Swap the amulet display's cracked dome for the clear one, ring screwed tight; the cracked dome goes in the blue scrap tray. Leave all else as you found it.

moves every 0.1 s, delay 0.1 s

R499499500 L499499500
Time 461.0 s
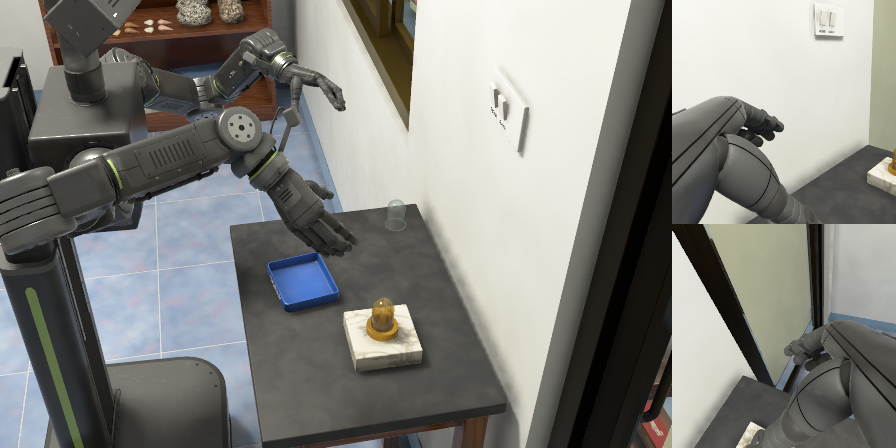C538 R501687490563568537533520408081t513490603i518589604m503590605r489590602l476588586e402656455 L490709605519566427410542514081t513510603i518411604m503411605r489410602l476412586e420742677

R499498500 L499498500
R499495500e501495500 L499495500e500496500
R499490500e501490500 L499490500e500491500
R498485500e501484500 L499485501e499485500
R498479501e501479500 L498480501e499480500
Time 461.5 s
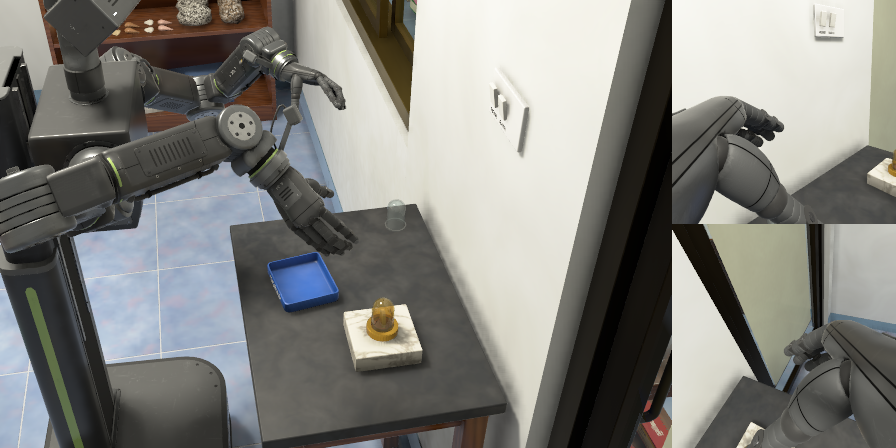C538 R501685490563568537533520408081t513490603i518589604m503590605r489590602l476588586e402655455 L490708605519566428410542514081t513510603i518411604m503411605r489410602l476412586e420741677

R498474501e501475500 L498474501e500475500
R499469501e501472501 L499469500e502471500
R499466500e500470501 L499466500e504469500
R499466500e500470501 L499466500e504469500
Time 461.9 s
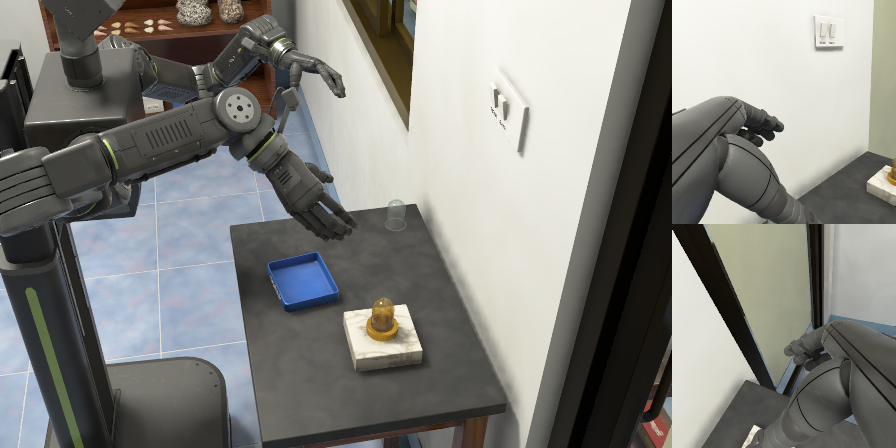C538 R501678490563568537533520408081t513490603i518589604m503590605r489590602l476588586e402647455 L490700606519566428410542514081t513510603i518411604m503411605r489410602l476412586e420734678

R499469500e500471501 L499469500e502471500
R499471500e500472501 L499470500e501472500
R499473500e501473500 L499473500e500474500
R498472500e501473500 L499472500e500473500
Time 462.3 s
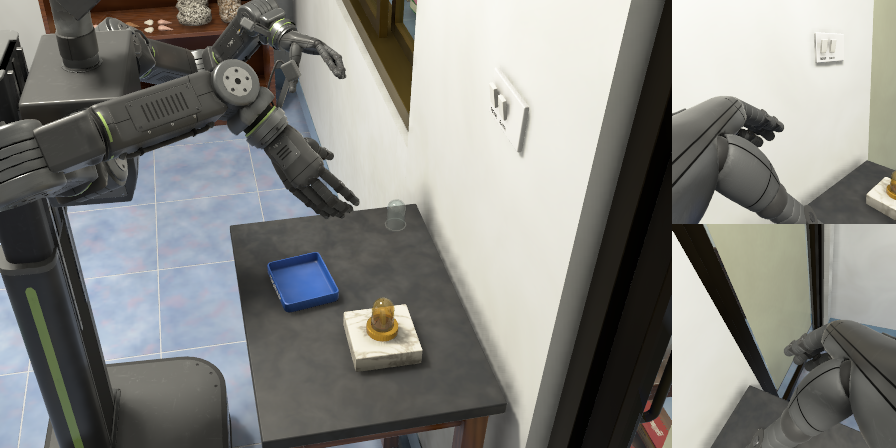C538 R501668490563568537533520408081t513490603i518589604m503590605r489590602l476588586e402638455 L490690605519566428410542514081t513510603i518411604m503411605r489410602l476412586e421724678

R498471501e501472500 L499472500e500473500
R498471501e501472500 L498472500e500473500
R499473501e501472500 L498473501e499473500
R499472500e501472500 L499472501e500473500
